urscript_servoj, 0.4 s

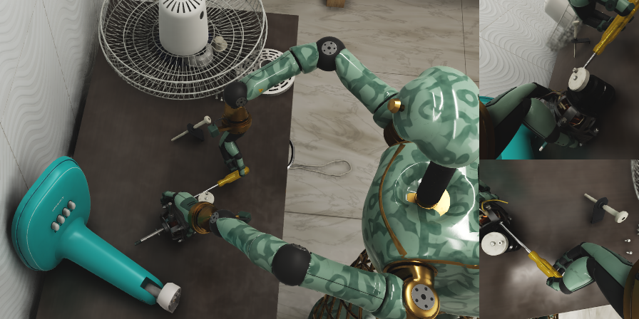R joints 103 47 64 83 117 70 -99, 411 -165 51, -40 67 -62, 44 -45 -77, 11, tips 13 26 104, 18 50 105, 4 50 105. L joints 111 -3 37 71 74 10 -127, 529 -38 50, 28 1 -96, -64 74 -18, 71, tips 9 2 104, 17 -83 106, 3 -80 106. Torso joints 568. Camera 373 714 1615, 2 -50 -86, -100 -9 3
servoj([1.7974, 0.8147, 1.1246, 1.4408, 2.0358, 1.2274, -1.7337]) # right
rq_move(219) # right
set_thumb([0.013, 0.026, 0.104]) # right
set_index([0.018, 0.050, 0.105]) # right
set_middle([0.004, 0.050, 0.105]) # right
servoj([1.9304, -0.0522, 0.6501, 1.2368, 1.2966, 0.1783, -2.2243]) # left
rq_move(29) # left
set_thumb([0.009, 0.002, 0.104]) # left
set_index([0.017, -0.083, 0.106]) # left
set_middle([0.003, -0.080, 0.106]) # left
set_torso([0.568])

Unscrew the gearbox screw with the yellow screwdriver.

servoj([1.8096, 0.8168, 1.1126, 1.4492, 2.0340, 1.2518, -1.7090]) # right
rq_move(253) # right
set_thumb([0.015, 0.039, 0.100]) # right
set_index([0.017, 0.040, 0.102]) # right
set_middle([0.003, 0.047, 0.104]) # right
servoj([1.9267, -0.0659, 0.6410, 1.2274, 1.3180, 0.1753, -2.2372]) # left
rq_move(76) # left
set_thumb([0.016, -0.047, 0.095]) # left
set_index([0.017, -0.055, 0.108]) # left
set_middle([0.004, -0.065, 0.104]) # left
